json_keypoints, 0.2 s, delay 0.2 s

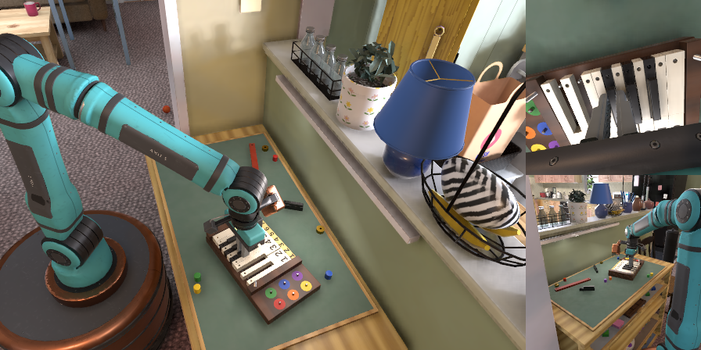R 623 30 63, -1 0 -100, -81 59 1, 9. Camera 805 -502 863, -19 70 -68, 95 31 5
{"arm": {"points": [623.5, 29.3, 183.4, 634.6, 21.0, 63.3, 611.1, 38.2, 63.5]}}

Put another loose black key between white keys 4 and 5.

{"arm": {"points": [624.0, 28.9, 182.6, 641.2, 16.3, 62.4, 605.6, 42.4, 62.7]}}
